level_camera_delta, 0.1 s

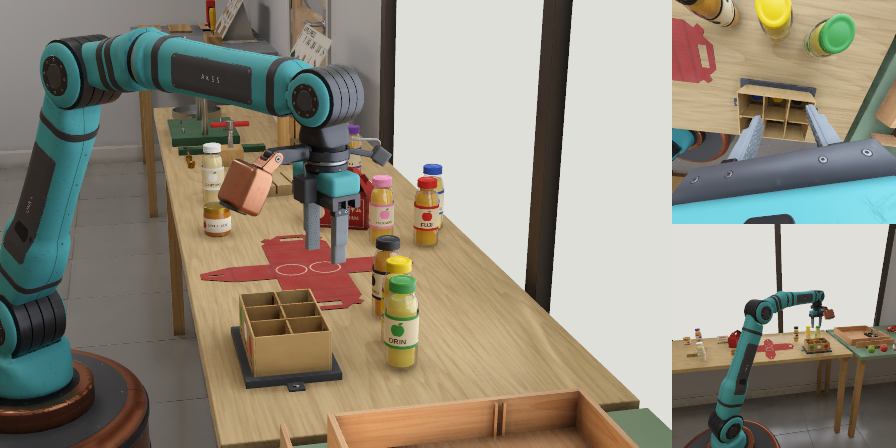R -15 483 1369, 0 100 0, 54 0 -84, 60. Base. Camera 656, 0 31 95, 100 0 0

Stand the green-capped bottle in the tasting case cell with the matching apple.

R564500483500477499500 B500500500
